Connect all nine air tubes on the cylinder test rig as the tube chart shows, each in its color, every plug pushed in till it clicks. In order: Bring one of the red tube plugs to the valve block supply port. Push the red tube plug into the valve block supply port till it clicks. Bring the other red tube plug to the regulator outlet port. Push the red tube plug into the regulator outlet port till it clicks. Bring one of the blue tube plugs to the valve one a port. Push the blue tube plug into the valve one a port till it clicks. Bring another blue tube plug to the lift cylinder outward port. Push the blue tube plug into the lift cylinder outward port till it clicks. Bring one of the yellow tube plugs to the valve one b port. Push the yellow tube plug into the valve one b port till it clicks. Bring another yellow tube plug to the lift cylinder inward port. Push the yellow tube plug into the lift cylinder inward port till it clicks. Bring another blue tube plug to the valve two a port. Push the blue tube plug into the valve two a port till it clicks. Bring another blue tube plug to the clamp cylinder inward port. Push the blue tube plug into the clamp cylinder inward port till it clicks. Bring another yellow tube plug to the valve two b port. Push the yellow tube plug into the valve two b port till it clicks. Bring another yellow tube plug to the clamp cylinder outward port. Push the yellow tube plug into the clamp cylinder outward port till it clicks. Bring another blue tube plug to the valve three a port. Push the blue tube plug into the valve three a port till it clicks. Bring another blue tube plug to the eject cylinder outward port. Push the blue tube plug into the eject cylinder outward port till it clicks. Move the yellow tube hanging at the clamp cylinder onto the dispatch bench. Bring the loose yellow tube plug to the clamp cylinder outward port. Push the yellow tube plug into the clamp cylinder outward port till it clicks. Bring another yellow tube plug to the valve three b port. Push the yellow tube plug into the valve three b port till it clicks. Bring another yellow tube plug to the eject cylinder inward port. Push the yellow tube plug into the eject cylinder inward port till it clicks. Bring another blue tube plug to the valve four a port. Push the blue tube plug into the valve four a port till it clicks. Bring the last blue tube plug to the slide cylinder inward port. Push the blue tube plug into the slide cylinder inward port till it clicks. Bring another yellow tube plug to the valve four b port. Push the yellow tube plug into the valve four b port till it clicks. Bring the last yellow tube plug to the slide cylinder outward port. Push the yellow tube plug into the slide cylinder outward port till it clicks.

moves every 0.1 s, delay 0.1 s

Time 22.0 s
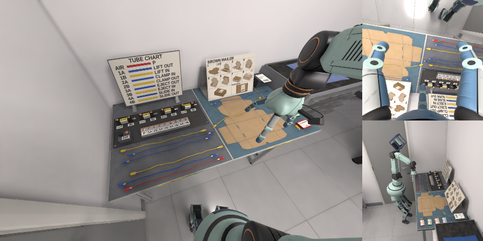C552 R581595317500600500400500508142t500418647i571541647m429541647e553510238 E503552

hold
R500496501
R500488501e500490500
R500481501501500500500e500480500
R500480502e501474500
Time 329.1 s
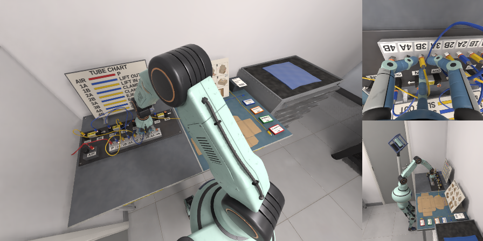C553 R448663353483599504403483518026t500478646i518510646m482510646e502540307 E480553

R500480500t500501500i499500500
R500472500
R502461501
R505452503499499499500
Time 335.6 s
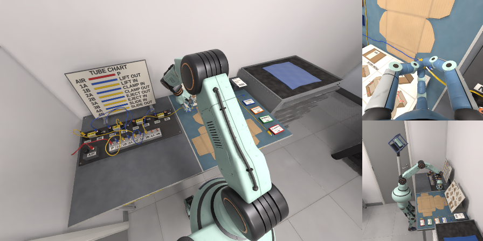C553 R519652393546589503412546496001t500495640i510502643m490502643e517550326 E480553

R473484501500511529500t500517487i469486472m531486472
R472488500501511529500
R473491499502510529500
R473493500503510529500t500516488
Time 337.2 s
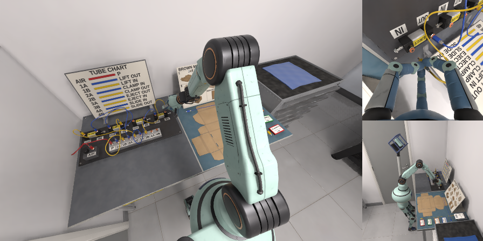C553 R478654393436570531436429530000t500496639i510502643m490502643e530541323 E480553

Rt500508495
hold
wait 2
R499506499500500501500
R499512499499500501500
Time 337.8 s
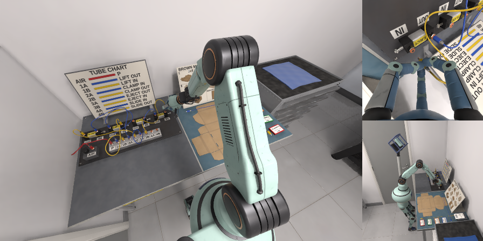C553 R478654394436570531436429530001t500496640i510502643m490502643e530541324 E480553

R500513500499500501500
R500510500
R500508499
R500507500
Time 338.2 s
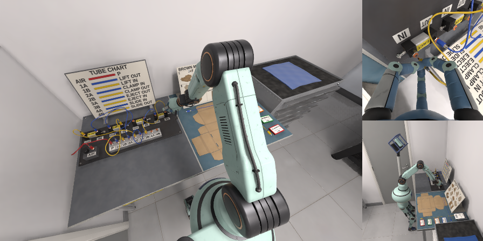C553 R478659393435570530437428531001t500496640i510502643m490502643e530545326 E480553

R500507500
R500507500t500510494i476490482m524490482
R500506500t500512492i473488478m527488478
Rt500515489i470486473m530486474
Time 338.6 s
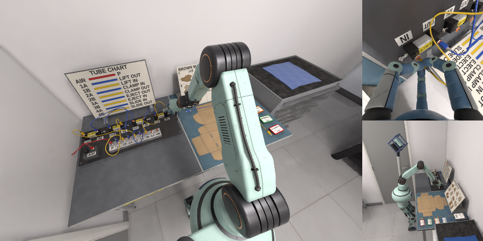C553 R478661393435569530438428530000t500496639i510502643m490502643e530546328 E480553

Rt500516488i469485471m531485472
hold
Ri469485472
hold
Rt500515489
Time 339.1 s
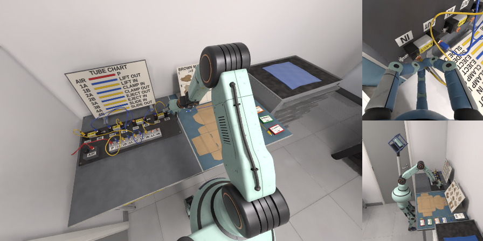C553 R478662393435569530438428530000t500497639i510502643m490503643e530546328 E480553

R499502500t500508495i476490482m523490482
R499500500499500498500t500494503i493500496m507499496
R498499500497500493500t500483507i507507503m493507503
R497498500495500488500t500483507i509509504m491509504
